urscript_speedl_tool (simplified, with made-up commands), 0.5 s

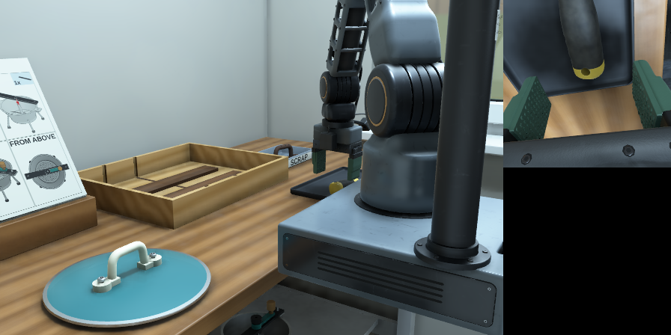R 188 303 1136, 0 100 2, 76 1 -64, 78. Base. Camera 368, 0 25 97, 100 1 0

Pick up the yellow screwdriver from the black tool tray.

speedl(in_tool([0.026, 0.002, 0.059, 0.00, 0.00, 0.00]), a=5)
rq_move(118)
set_base([0.000, 0.000, 0.000])
